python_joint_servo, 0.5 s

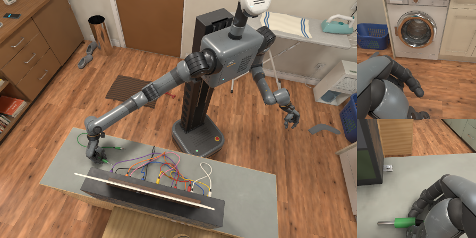R joints -25 39 70 56 67 -63 -3, 75 -812 14, 43 27 -86, 29 -95 -15, 1, tips 16 35 123, 25 59 124, 6 45 64, -14 43 56. L joints -12 25 -26 126 -19 -81 115, 482 239 87, 48 -30 -83, -35 -93 14, 12, tips 17 -27 123, 25 -66 125, 6 -44 75, -13 -40 67. Torso joints 716. Base. Camera 594 -684 1076, -43 31 -85, 52 85 5
right.servo_j([-0.440, 0.687, 1.217, 0.984, 1.161, -1.091, -0.058])
right.gripper.move(0.001)
right.move_thumb(0.016, 0.035, 0.123)
right.move_index(0.025, 0.059, 0.124)
right.move_middle(0.006, 0.045, 0.064)
right.move_ring(-0.014, 0.043, 0.056)
left.servo_j([-0.218, 0.440, -0.462, 2.193, -0.334, -1.407, 2.002])
left.gripper.move(0.012)
left.move_thumb(0.017, -0.027, 0.123)
left.move_index(0.025, -0.066, 0.125)
left.move_middle(0.006, -0.044, 0.075)
left.move_ring(-0.013, -0.040, 0.067)
torso.move(0.716)
base.move(0.000, 0.000, 0.000)

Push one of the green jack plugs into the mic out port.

right.servo_j([-0.488, 0.619, 1.234, 1.174, 1.099, -1.120, 0.109])
right.gripper.move(0.000)
right.move_thumb(0.017, 0.039, 0.122)
right.move_index(0.025, 0.055, 0.123)
right.move_middle(0.006, 0.044, 0.064)
right.move_ring(-0.014, 0.042, 0.057)
left.move_thumb(0.017, -0.026, 0.123)
left.move_middle(0.006, -0.044, 0.074)
base.move(0.000, 0.000, -0.001)
